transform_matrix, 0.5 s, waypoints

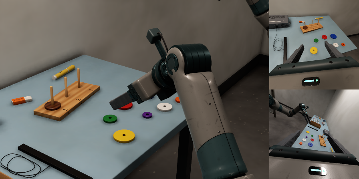R 634 -45 324, -9 97 -23, 95 15 27, 128. L 513 471 160, 75 -26 -60, -15 -96 23, 96. Camera -57 1168 607, 56 -70 -44, -77 -63 2
right matrix: -0.293 0.952 -0.091 0.634 0.197 0.154 0.968 -0.045 0.936 0.265 -0.232 0.324; gripper: 0.128
left matrix: 0.639 -0.151 0.755 0.513 0.079 -0.962 -0.260 0.471 0.765 0.226 -0.603 0.160; gripper: 0.096

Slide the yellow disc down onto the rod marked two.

right matrix: -0.294 0.952 -0.092 0.634 0.195 0.153 0.969 -0.046 0.936 0.266 -0.231 0.324
left matrix: 0.810 0.072 0.582 0.554 0.096 -0.995 -0.011 0.446 0.578 0.065 -0.813 0.087; gripper: 0.090
